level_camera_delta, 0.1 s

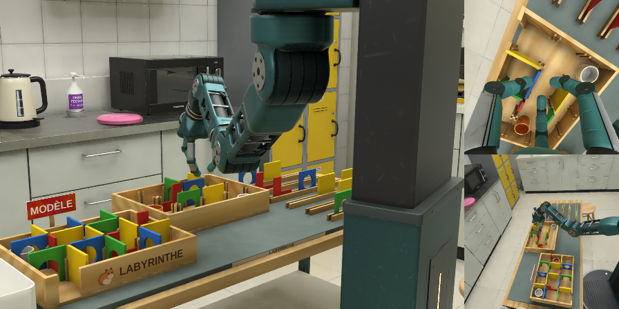R -83 363 1565, 9 98 15, 66 6 -75, 34, tips 0 -27 152, 21 12 152, -21 12 152. Base. Camera 486, 0 20 98, 100 0 0

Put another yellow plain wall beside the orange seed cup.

R541485503501500497501t500501500i501501500m499500500 B500500500
